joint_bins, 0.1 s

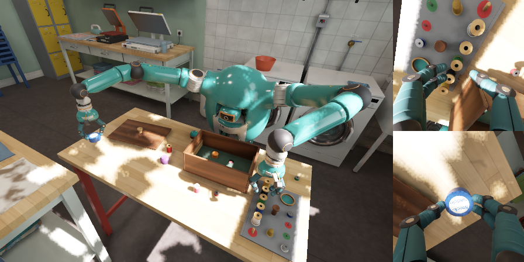R joints 103 92 -87 58 107 -84 30, 523 -603 73, 1 -1 -100, 75 -66 1, 48, tips 0 -33 145, 12 32 146, -12 33 146. L joints 137 71 -114 100 -68 72 -23, 522 238 86, -1 3 -100, 32 -95 -3, 42, tips 0 30 145, 12 -29 147, -12 -29 146. Torso joints 392. Base. Camera 1053 167 679, -75 -30 -58, -39 92 3

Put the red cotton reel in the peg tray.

136 130 131 139 125 119 140 67 128 128 128 128 128 128 128 128 128 134 123 130 127 133 132 132 85 128 128 128 128 128 128 128 128 128 128 128 128 128
